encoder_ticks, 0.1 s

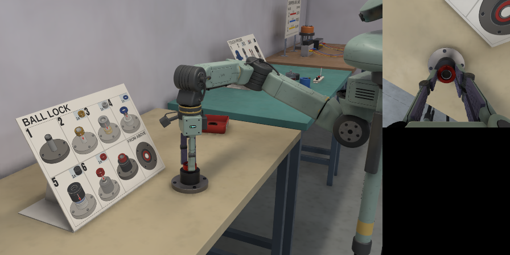R joints -11 112 -85 88 -68 95 47, 512 453 937, 0 0 -100, 81 -59 0, 38. Torso joints 580. Base. Camera -257 1260 1423, 65 -69 -32, -73 -69 0
1926,3324,1080,3051,1273,3133,2580,38,580,0,0,2048

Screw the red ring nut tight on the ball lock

1926,3328,1074,3051,1278,3128,2897,28,581,0,0,2048
